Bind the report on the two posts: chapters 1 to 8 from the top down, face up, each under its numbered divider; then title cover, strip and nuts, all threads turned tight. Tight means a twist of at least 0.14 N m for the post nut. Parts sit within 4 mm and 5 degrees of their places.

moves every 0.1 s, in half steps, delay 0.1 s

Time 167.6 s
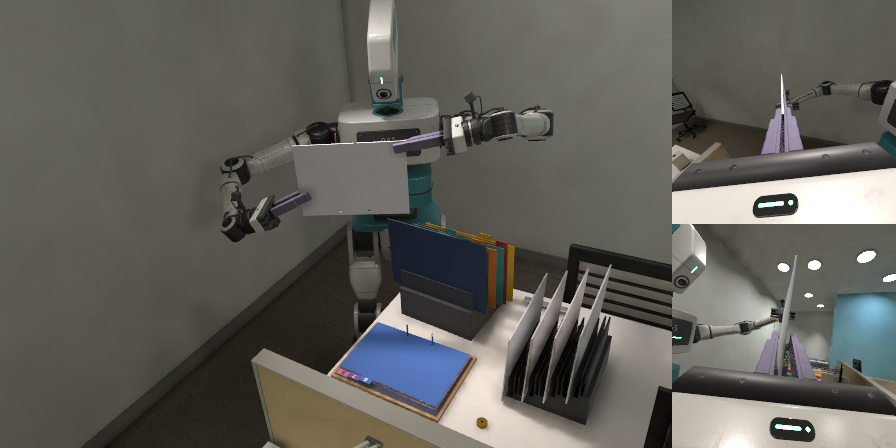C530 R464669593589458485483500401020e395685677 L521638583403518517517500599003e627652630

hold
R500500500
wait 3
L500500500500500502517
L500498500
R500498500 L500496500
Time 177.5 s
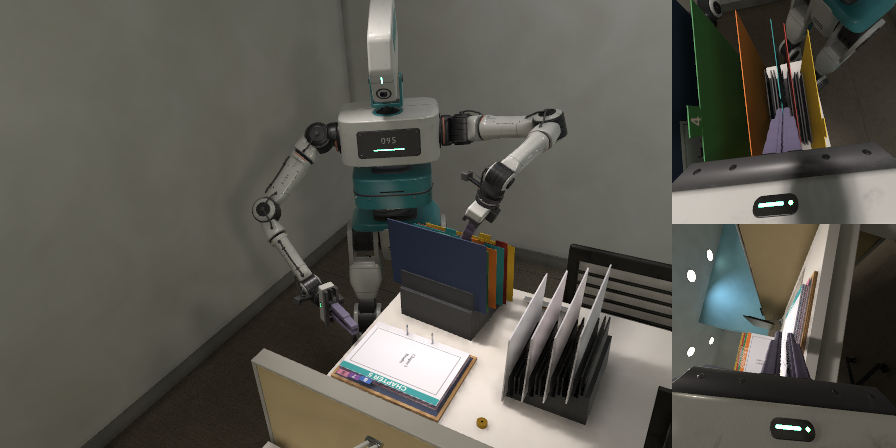C530 R484773569551502414493600498009e416722672 L569727602471591529563496578000e639657638

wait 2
R484492512495502503511 L500478500
R470484523491502505500 L498452498
R463480528489502506500 L498438498
R463478528487504506500 L496438501
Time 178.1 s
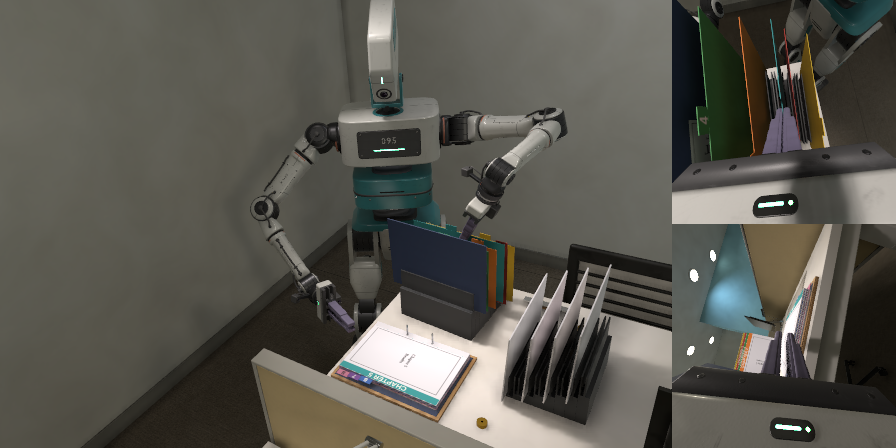C530 R481771572550500414491599495009e413721675 L569722601471591529563495578000e639655638

R458476536480504509500 L485428508
R452472547471506514500 L471414517e484460501
R449470552469506515500 L452416533e480456501
R452468555469506517500 L438424544e476460498
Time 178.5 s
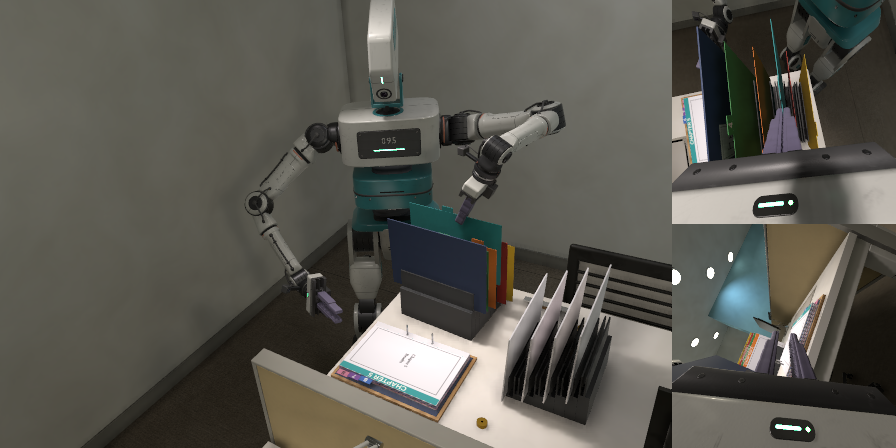C530 R471766580548491413483597480020e408719682 L566706603471591529563495578000e637649639

R450468555471506517500 L433432550502500500500e474462498
R448466556473504518500 L431434551e470460497
R446464558472504520500 L431434551e468460499
R446464558470504519500 L430434553e464460500
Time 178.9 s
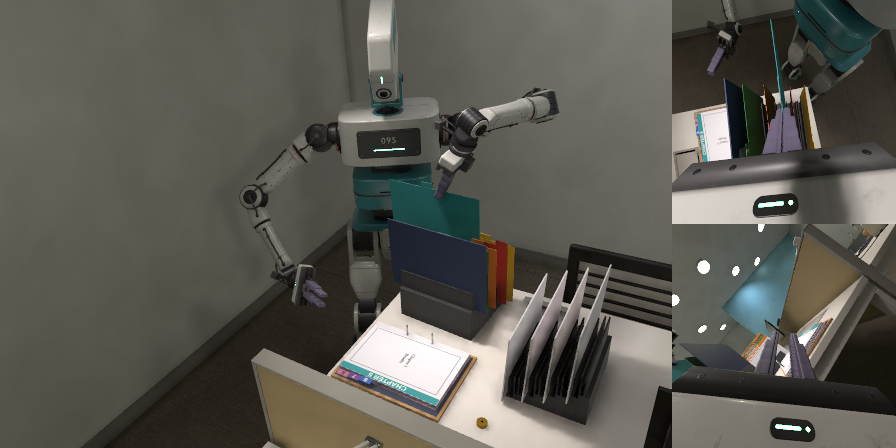C530 R460759592546478414469587461020e403715690 L551690614471591529563495578000e631640638

R444462560472502522500 L431434551502500502500e460460499
R442460559474502522500 L429434551e455458501
R445462562474502522500 L431434551e453456504
R451462563474502522500 L431432551e448458506
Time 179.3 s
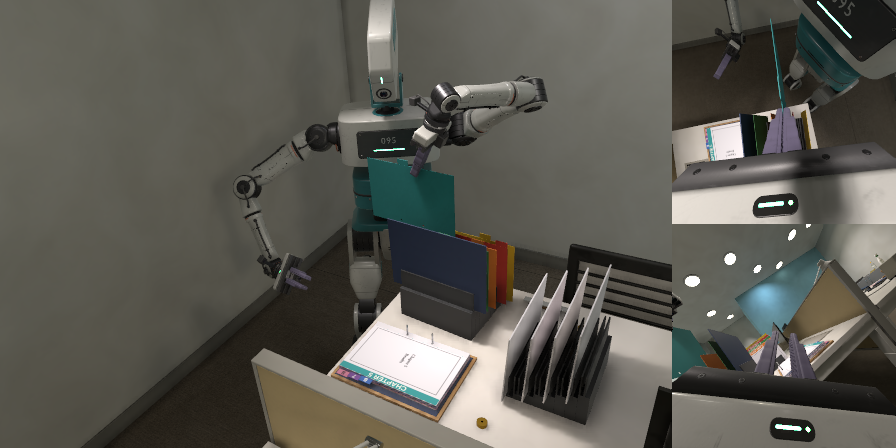C530 R448750605549469419455571446020e397708697 L536676625471591530563495578000e621631638

R455464563474500522500 L431430547e446458509
R461466563472498522500 L433432548502498502500e445460513
R469468564472498522500 L430432543501494506500e451464516
R477468565474496522500 L424434532498490512500e455468515
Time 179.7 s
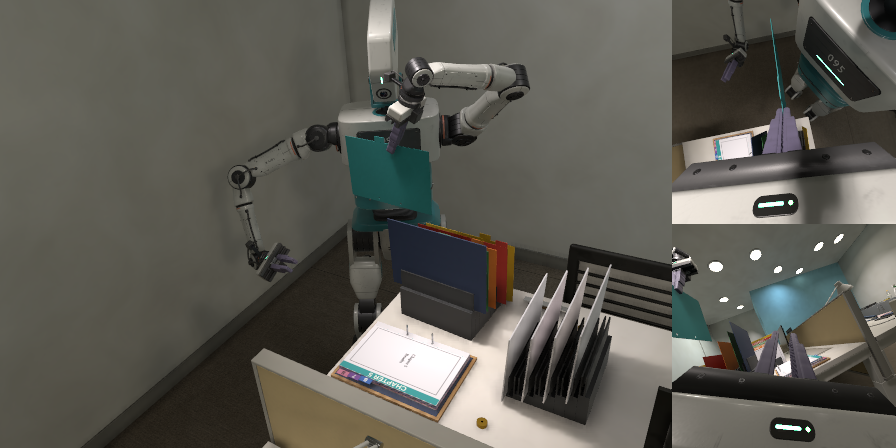C530 R438743619555462425444550434020e394701703 L521661636470591530562495578000e609621640

R485470566474494522500 L418444503495494519500e459482505
R491474567472494520500 L417458474494502525500e461498491
R497476564472492520500 L426482447492510523500e457512477
R502474561474492520500 L437508437491514517500e455522468
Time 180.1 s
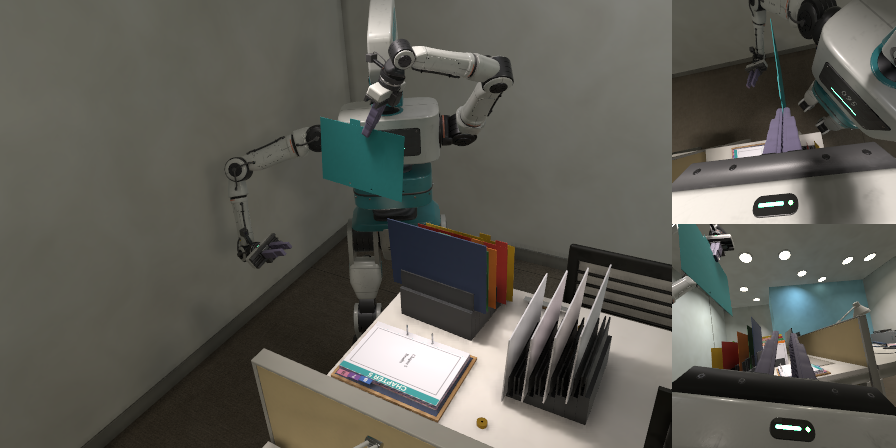C530 R434736634564458436440526424020e392695706 L503648638458587526560505580000e598616641

R516468551476492520500 L446546444495510507500e457526468
R528464539479494519500 L452578460498502498500
R525474518486496510500 L456594470499494492500
R514490502 L458596475500492490500
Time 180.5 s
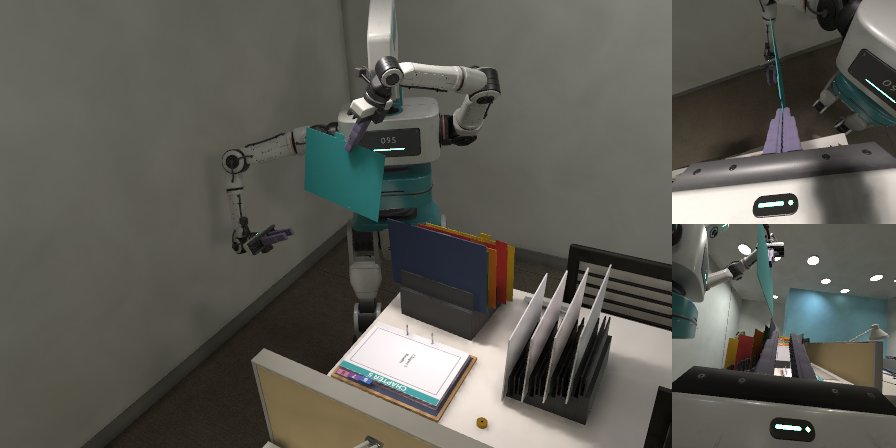C530 R437729646573458447442502418020e390688709 L491657626455586526565511575000e588622635

R505496497498498500500 L461598477502492488500
L463600480502490486500e451524488
R500500498 L466596484502490486500
L472584487502490486500
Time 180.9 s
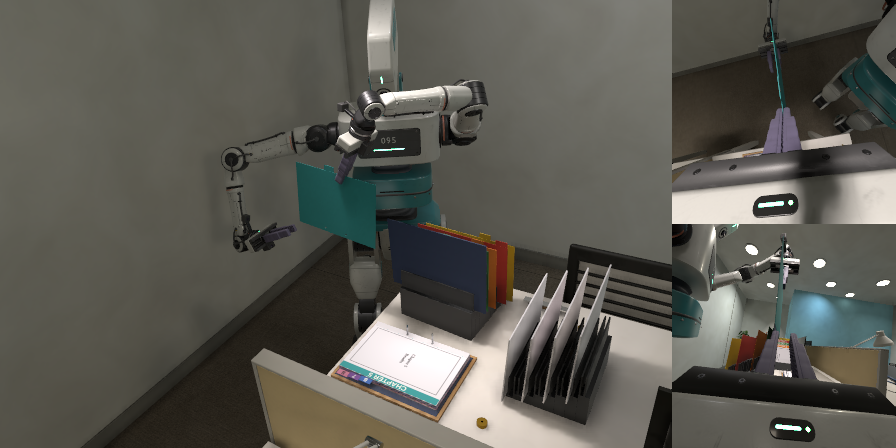C530 R439728646575457449443500418020e390687709 L482679621462589524560504580000e578628630

L481554491
L491524494
L498506500
hold
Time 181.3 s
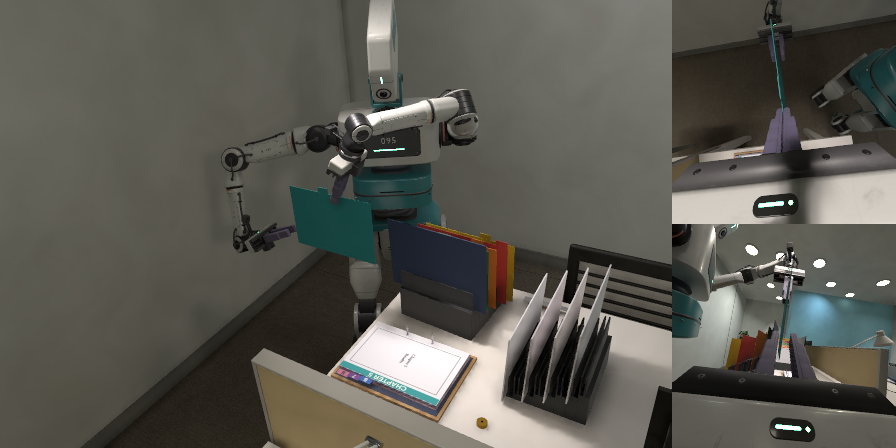C530 R439728646575457449443500418020e390687709 L477692619467591524557500582000e571632629

hold
hold
R518490489
R534478479502500500500
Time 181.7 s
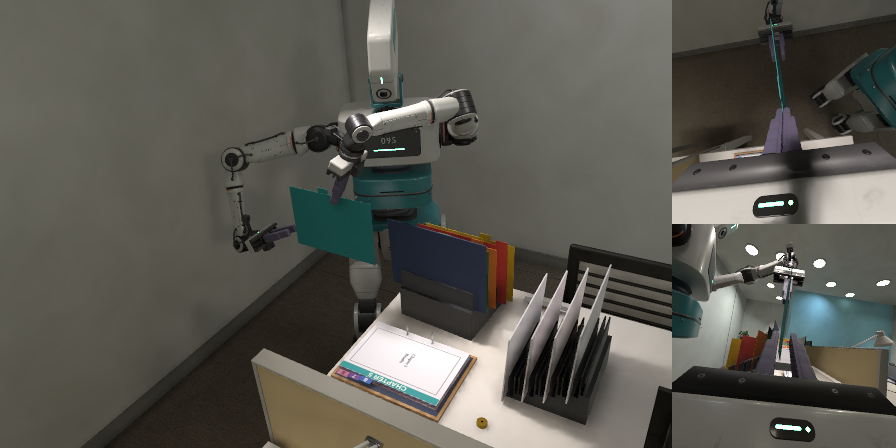C530 R439728645575458449443500418020e390687709 L477692619466591523557500582000e571632629

R536476476
R532482479
R521488485
R512494492500500502480
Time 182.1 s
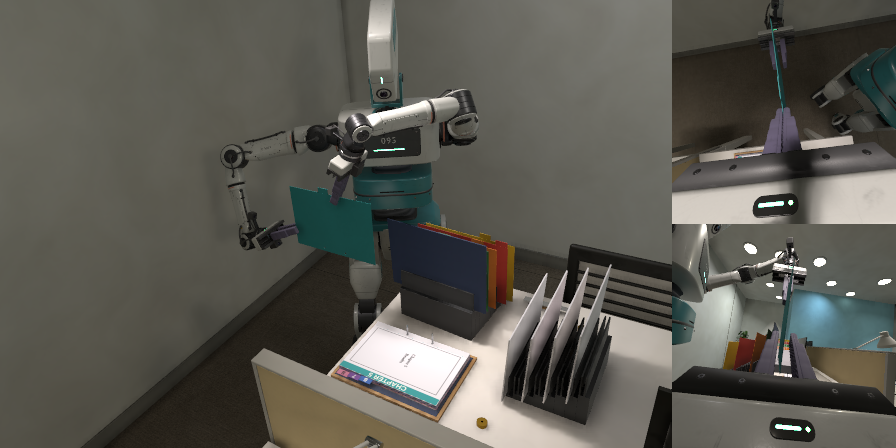C530 R447723641575458448443500418020e390685710 L477692619466591523557500582000e571632629

R505498495
R502498498
hold
R500500500
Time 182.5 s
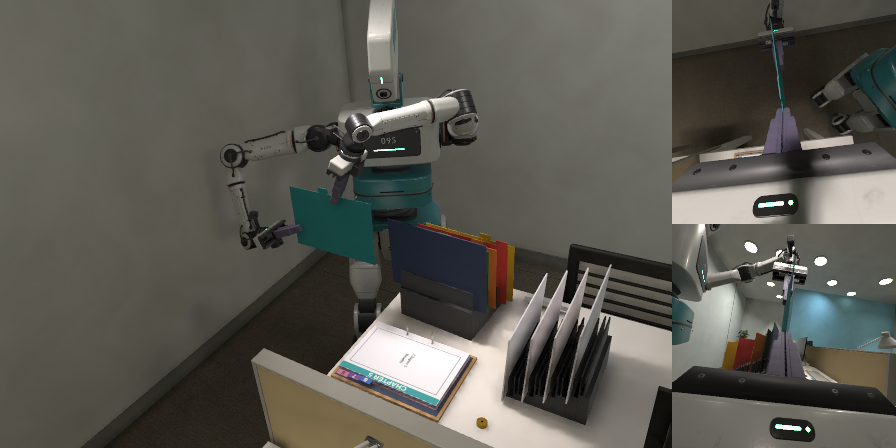C530 R448722640575458448443500418001e389684710 L477692619466591523557500582000e571632629

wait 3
L500500500500500500519
R500498500
L500498500
hold
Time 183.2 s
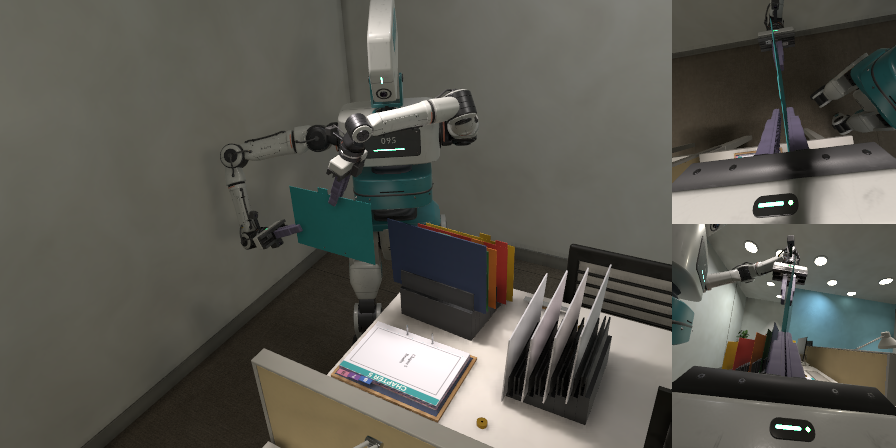C530 R448722640575459448443500418000e389684710 L477692619466591523557500582019e571632629

R500498500
hold
hold
L502496500
L505488497
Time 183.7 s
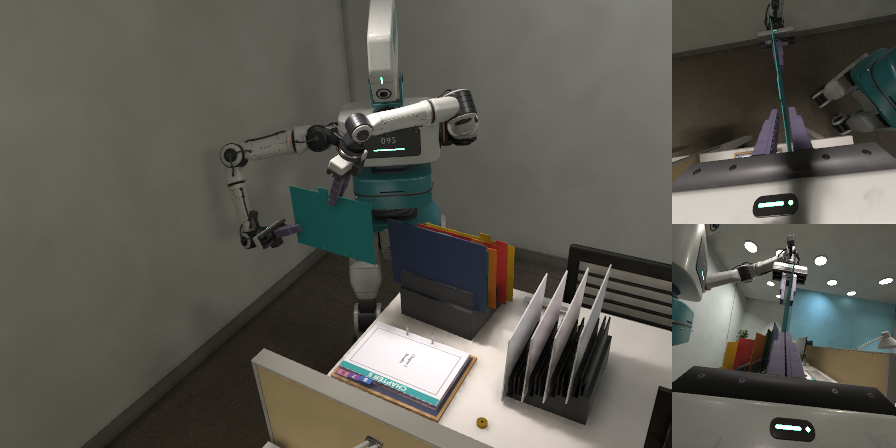C530 R448722640575459448443500418000e389684710 L477692619466591523557500582019e571632629

L516456488
R503502496502500498500 L530426477500498498500
R514510474512500490500 L551436460501486496500
R529520448523500484500 L566464444501474494500e539478509
